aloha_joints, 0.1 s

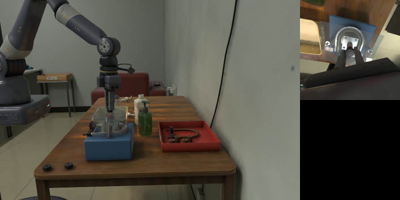R joints 18 44 81 -2 57 -45, 514 -158 187, -4 -2 -100, 47 -88 0, 27. Torso joints 537. Base. Camera 650 -1049 414, 2 97 -23, 100 -3 -2
[0.320, 0.768, 1.421, -0.039, 0.988, -0.792, 0.24, 0.537, 0.000, 0.000, 0.000]

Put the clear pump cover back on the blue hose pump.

[0.321, 0.782, 1.427, -0.039, 0.967, -0.792, 0.00, 0.537, 0.000, 0.000, 0.000]
